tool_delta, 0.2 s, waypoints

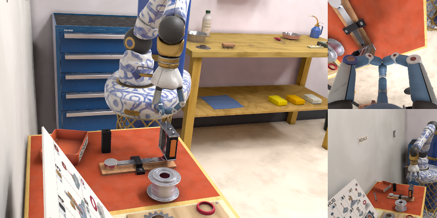R 36 426 967, 0 100 -1, 57 1 82, 3, tips 0 -10 131, 9 4 131, -8 5 131. Base. Camera 555, 3 39 92, 100 -9 0

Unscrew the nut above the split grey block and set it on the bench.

R515517508499500519497t500504498i493498496m507497495 B500500500
